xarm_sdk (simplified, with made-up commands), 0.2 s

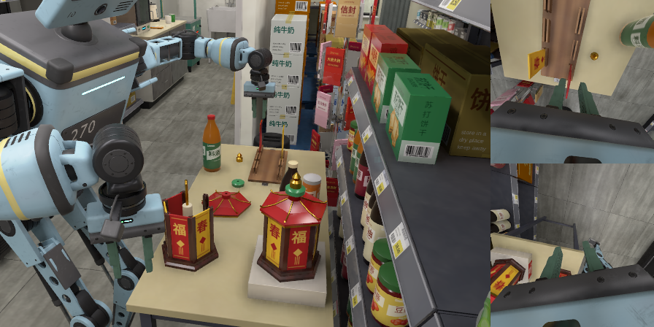R 468 -393 241, 0 0 -100, -80 -60 0, 39. L 394 567 182, 2 0 -100, -99 -15 -2, 25. Base. Camera 810 -840 701, -28 85 -44, 95 32 2
right.set_servo_cartesian([467.9, -392.6, 241.4, -179.8, 0.0, -53.3])
right.set_gripper_position(304)
left.set_servo_cartesian([394.4, 566.8, 181.8, -178.8, -0.2, -81.6])
left.set_gripper_position(194)
base.move(0.0, 0.0, 0.0)

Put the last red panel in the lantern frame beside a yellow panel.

right.set_servo_cartesian([468.1, -392.8, 241.3, -179.9, 0.0, -53.3])
left.set_servo_cartesian([393.3, 595.0, 172.8, -178.7, 0.3, -80.4])
base.move(-0.1, 0.0, 0.0)
